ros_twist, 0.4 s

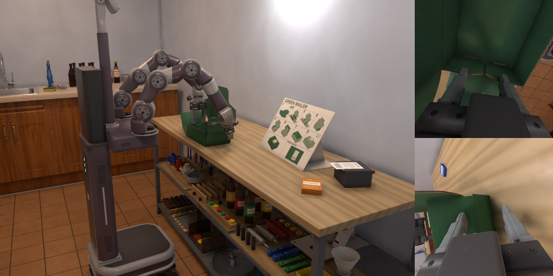R 525 -206 93, 48 63 -61, -2 -69 -72, 68. L 507 107 90, 1 1 -100, -100 -4 -1, 61. Base. Camera -478 -1796 602, 46 84 -28, 88 -48 -1

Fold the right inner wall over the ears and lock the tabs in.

right_twist: {linear: {x: 0.004, y: 0.115, z: 0.004}, angular: {x: -0.01, y: 0.15, z: 0.17}}
right_gripper: {position: 0.068}
left_twist: {linear: {x: 0.000, y: 0.001, z: 0.000}, angular: {x: 0.00, y: 0.00, z: 0.00}}
left_gripper: {position: 0.061}
cmd_vel: {linear: {x: 0.000, y: 0.000}, angular: {z: 0.000}}
